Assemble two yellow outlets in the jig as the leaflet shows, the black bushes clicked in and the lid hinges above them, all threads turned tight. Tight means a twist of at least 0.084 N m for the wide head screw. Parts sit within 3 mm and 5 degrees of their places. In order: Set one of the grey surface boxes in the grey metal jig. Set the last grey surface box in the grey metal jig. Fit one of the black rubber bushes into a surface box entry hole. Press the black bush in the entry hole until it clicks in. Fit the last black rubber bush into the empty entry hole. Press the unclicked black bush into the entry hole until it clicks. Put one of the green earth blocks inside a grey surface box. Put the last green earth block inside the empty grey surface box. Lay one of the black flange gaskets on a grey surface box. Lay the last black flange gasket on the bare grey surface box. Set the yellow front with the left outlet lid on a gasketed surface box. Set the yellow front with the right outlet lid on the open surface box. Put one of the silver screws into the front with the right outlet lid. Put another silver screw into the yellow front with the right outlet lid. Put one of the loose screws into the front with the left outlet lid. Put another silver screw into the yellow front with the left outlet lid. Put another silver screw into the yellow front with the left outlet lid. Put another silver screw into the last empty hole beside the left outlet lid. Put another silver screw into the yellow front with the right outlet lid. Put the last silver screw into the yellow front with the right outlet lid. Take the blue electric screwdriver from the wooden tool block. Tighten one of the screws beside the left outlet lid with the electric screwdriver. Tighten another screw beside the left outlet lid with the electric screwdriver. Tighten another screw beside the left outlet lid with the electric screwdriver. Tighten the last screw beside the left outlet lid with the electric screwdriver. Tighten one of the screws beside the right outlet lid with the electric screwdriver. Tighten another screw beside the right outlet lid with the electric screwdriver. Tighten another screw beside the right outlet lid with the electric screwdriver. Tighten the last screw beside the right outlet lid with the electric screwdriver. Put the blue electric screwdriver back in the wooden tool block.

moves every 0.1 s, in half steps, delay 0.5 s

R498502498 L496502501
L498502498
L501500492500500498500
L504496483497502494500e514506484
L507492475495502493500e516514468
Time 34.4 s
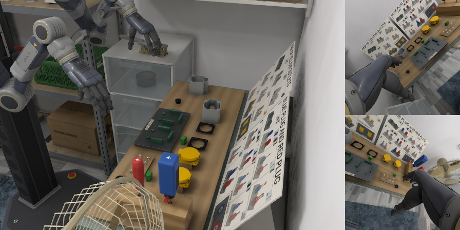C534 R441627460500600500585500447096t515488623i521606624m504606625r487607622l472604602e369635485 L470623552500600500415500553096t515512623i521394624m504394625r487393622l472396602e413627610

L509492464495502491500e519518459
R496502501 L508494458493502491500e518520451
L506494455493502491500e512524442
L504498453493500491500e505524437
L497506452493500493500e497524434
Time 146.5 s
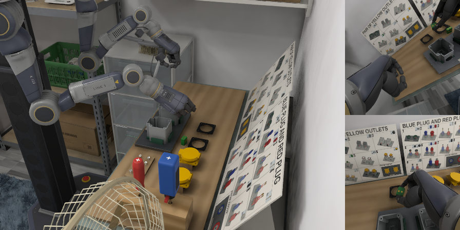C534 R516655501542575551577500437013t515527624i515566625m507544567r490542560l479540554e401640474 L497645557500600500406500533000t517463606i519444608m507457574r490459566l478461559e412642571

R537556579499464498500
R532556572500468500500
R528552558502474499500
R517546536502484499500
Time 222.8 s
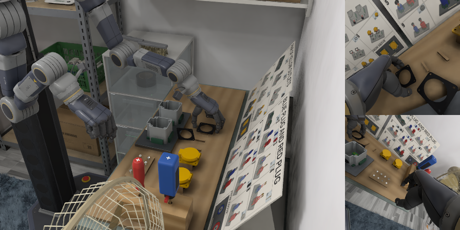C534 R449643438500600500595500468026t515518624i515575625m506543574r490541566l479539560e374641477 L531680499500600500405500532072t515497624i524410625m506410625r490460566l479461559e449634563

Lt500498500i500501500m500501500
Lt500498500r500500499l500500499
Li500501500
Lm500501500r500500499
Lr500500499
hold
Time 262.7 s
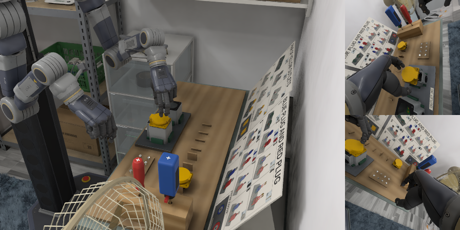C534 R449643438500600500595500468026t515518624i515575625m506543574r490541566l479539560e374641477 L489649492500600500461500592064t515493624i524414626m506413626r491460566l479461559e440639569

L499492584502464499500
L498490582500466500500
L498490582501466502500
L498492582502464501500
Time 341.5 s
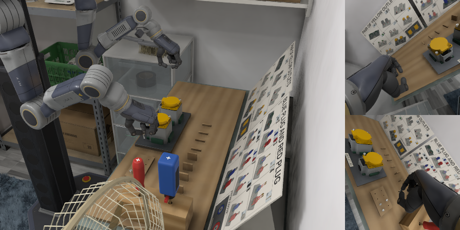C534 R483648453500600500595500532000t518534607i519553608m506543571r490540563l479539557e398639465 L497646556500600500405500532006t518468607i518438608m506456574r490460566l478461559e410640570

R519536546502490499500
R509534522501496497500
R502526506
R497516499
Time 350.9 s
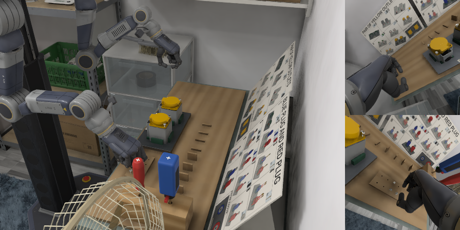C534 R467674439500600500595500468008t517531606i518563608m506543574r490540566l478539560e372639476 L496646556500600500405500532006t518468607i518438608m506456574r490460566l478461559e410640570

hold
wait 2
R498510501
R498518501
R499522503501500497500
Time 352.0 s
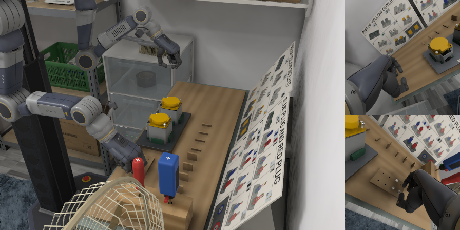C534 R467678440500600500595500468008t517531606i518563608m506543574r490540566l478539560e371639476 L496646556500600500405500532006t518468607i518438608m506456574r490460566l478461559e410640570

Rt500505500i500495500
hold
Ri500495500
Ri501495500
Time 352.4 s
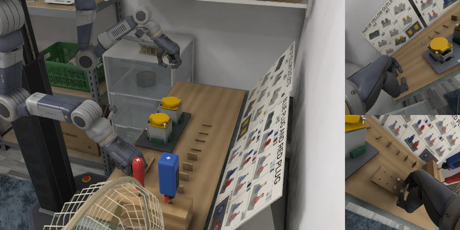C534 R467680440501600500595500468008t517531606i518563608m506543574r490540566l478539560e370639476 L497646556500600500405500532006t518468607i518438608m506456574r490460566l478461559e410640570

Rt500501500i501495500
Rt501501500i501495500
Rt500502500i500495499
Rt500500499i500498499
Rm500500498r500500498l501500498
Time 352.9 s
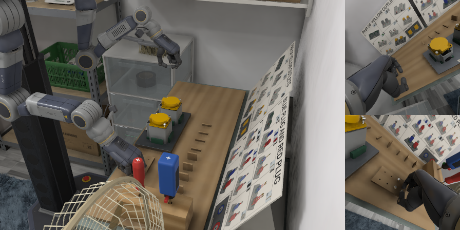C534 R467680440501600500595500468000t517536606i519557608m506543574r490540566l478539560e370639476 L497646556500600500405500532006t518468607i518438608m506456574r490460566l478461559e410640570

Rr500500497
Rt500503499i500498499m500500498
Rm500500498l500500499
hold
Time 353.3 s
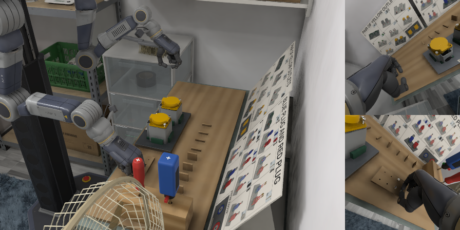C534 R467680440501600500595499468000t517535607i519554609m506543574r490540566l478539560e370639476 L496646556500600500405500532006t518468607i518438608m506456574r490460566l478461559e410640570

R498496501t501502499r500501499
R497486499
R499468503
R503452510500504500500
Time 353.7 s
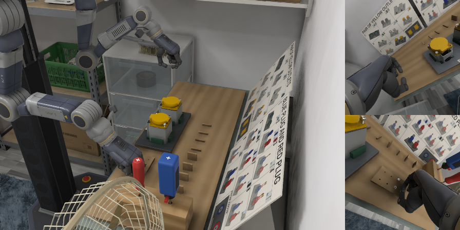C534 R467680440501600500595500468000t517535606i519554608m507543571r490540563l479539557e370639476 L497646556500600500405500532006t518468607i518438608m506456574r490460566l478461559e410640570

R506434519500508500500
R507418529501510502500
R511412541501512502500
R515414546500518500500
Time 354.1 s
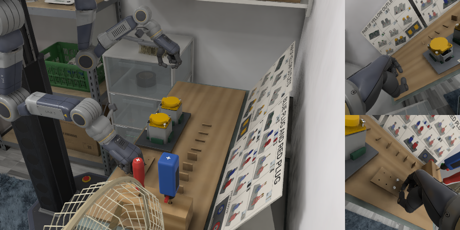C534 R467676440501600500595499468000t518535607i519554608m507543570r490541563l479539557e371639476 L497646556500600500405500532006t518468607i518438608m506456574r490460566l478461559e410640570

R519432559500524500500
R527458577501528502500
R531482591501532502500
R532500595501536502500
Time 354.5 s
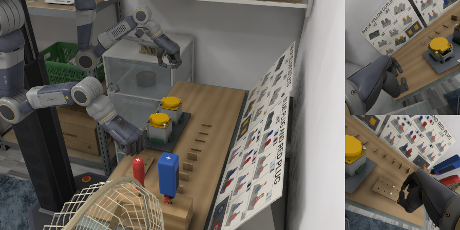C534 R469659446500600500592500461000t518535607i519554608m507543570r490541563l479539557e375640473 L496646556500600500405500532006t518468607i518438608m506456574r490460566l478461559e410640570

R529516590500534500500
R525532578500530500500
R517538553500522500500
R508536525502510499500
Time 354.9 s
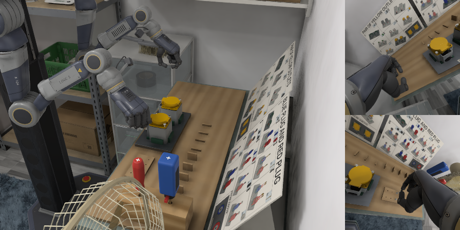C534 R475648462500600500582500442000t518535607i519554608m507543570r490541563l479539557e388640469 L496646556500600500405500532006t518468607i518438608m506456574r490460566l478461559e410640570

R501528508
R498518501
R497508499500500500500
R497504499
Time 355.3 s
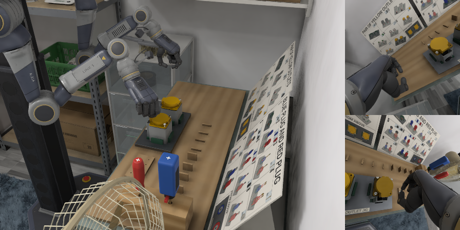C534 R481654479499600499566500425000t518535607i519554608m507543570r490541563l479539557e398639471 L497646556500600500405500532006t518468607i518438608m506456574r490460566l478461559e410640570

hold
hold
hold
R497504499506500494500
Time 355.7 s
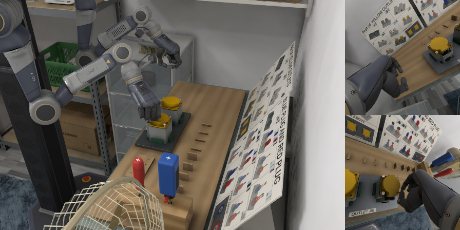C534 R481657480499600500566500425000t518535607i519554608m507543570r490541563l479539557e397639471 L496646556500600500405500532006t518468607i518438608m506456574r490460566l478461559e410640570

R497508499512500490500
R497510497508500493500
R497508499
R498508501
R498508501
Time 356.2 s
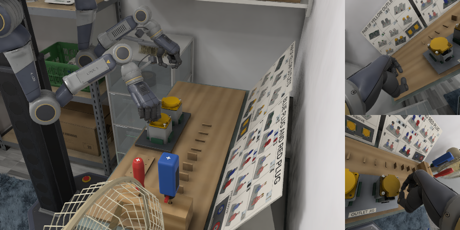C534 R481658480501600502566500425000t518535607i519554608m507543570r490541563l479539557e396639470 L497646556500600500405500532006t518468607i518438608m506456574r490460566l478461559e410640570

hold
hold
hold
hold
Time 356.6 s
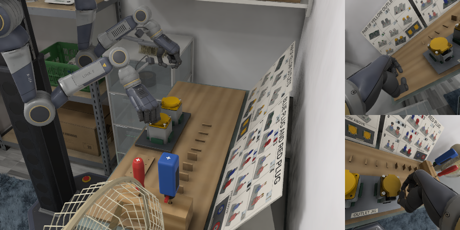C534 R481660480504600505566501425000t518535607i519554608m507543570r490541563l479539557e393640470 L497646556500600500405500532006t518468607i518438608m506456574r490460566l478461559e410640570

hold
R498506501
R498510501
R497510499
R497508499
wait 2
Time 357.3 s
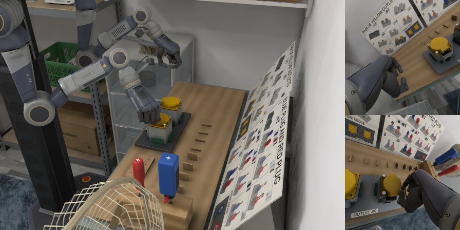C534 R481660480504600505566501425000t518535607i519554608m507543570r490541563l479539557e393640470 L497646556500600500405500532006t518468607i518438608m506456574r490460566l478461559e410640570

Rt499502499
Rt500501500i500499500
Rt500499500i500501500
Rt500498500i500502500
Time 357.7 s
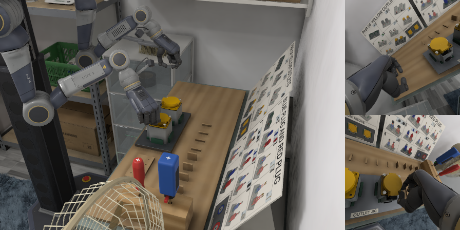C534 R481661480504600505566501425000t518535606i519553608m507543570r490541563l479539557e392640470 L497646556500600500405500532006t518468607i518438608m506456574r490460566l478461559e410640570

Rt500496501i499504500
Rt500495500i499505500
Rt500498500i499507500m500500502r500500502l500500501
Rt500501500l500500502
Rm500500502
Rt500501500m500500502r500500502
Rr500499501
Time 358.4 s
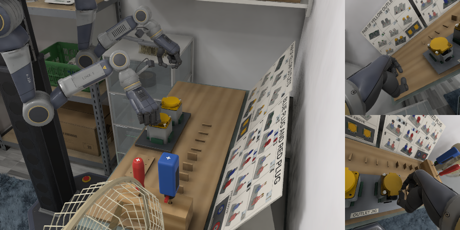C534 R481662480504600505566501425004t518531607i518557608m507543570r490541563l479539557e392640470 L497646556500600500405500532006t518468607i518438608m506456574r490460566l478461559e410640570

Rr500499501
hold
R498500501t500498500i500501500
R498486501
R497472497t500499500i500501500
R492478482
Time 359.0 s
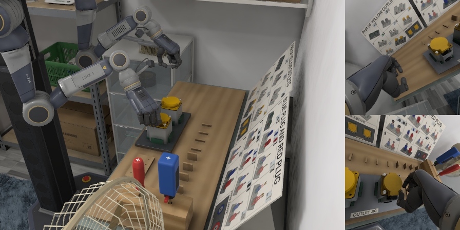C534 R481662480504600505566501425006t517532607i518562608m507543574r490540566l479539559e392640470 L497646556500600500405500532006t518468607i518438608m506456574r490460566l478461559e410640570

R485494461498500501500
R475516436496500501500
R467536418497500503500
R465544410497500503500
R467544410494500502500
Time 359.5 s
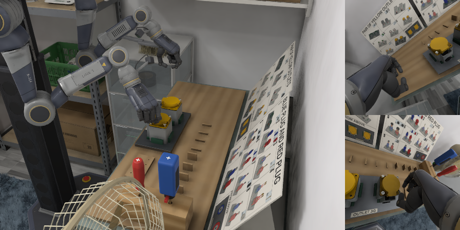C534 R480657477504600505566501425008t518530607i518563608m507543574r490540566l479539559e393640470 L497646556500600500405500532006t518468607i518438608m506456574r490460566l478461559e410640570

R469544416494500502500
R472544427
R481540454498500501500
R490534482
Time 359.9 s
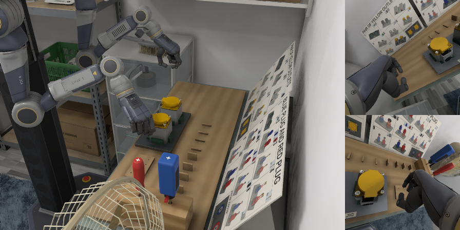C534 R473665459502600503566501425008t518530607i518564608m507543574r490540566l479539559e382640470 L496646556500600500405500532006t518468607i518438608m506456574r490460566l478461559e410640570

R497524497
R498514501
hold
R498502501
